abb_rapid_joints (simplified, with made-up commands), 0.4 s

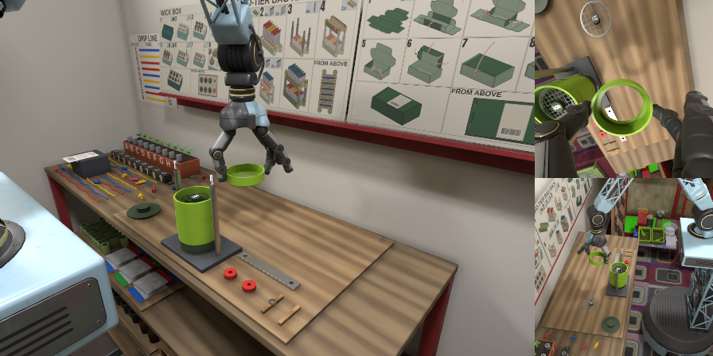R joints -8 33 10 112 -10 35 51, 643 171 973, 1 0 -100, 90 -44 1, 94, tips 0 -63 176, 30 107 171, 0 54 178, -30 103 172. Torso joints 557. Base. Camera 81 -400 1275, 69 62 -38, 66 -75 -2
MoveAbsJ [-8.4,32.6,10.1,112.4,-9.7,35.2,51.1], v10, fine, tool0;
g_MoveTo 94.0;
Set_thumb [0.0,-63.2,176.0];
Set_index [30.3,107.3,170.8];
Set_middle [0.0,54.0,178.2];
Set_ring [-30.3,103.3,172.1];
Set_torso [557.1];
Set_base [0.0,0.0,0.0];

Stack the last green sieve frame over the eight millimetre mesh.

MoveAbsJ [-13.4,24.9,10.7,122.5,-8.5,33.2,56.4], v300, fine, tool0;
g_MoveTo 78.6;
Set_thumb [0.0,-52.5,176.0];
Set_index [30.3,109.2,169.8];
Set_middle [0.0,38.6,177.1];
Set_ring [-30.3,95.3,176.1];
